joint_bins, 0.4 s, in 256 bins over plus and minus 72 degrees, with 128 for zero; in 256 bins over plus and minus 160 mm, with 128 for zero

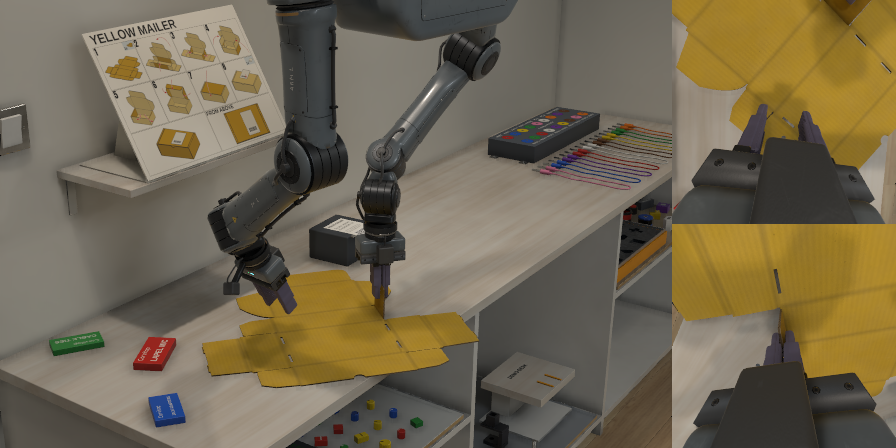R joints 28 28 -98 75 -32 -39 -29, 226 -152 55, -1 0 -100, 53 85 0, 6. L joints -7 -2 -3 65 -41 -48 -53, 300 63 80, 0 -47 -88, -100 0 0, 47. Torso joints 717. Base. Camera -1129 1363 969, 65 -67 -35, -72 -70 -1

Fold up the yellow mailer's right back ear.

145 108 121 98 116 148 94 1 124 128 127 134 127 126 130 126 128 128 128 128
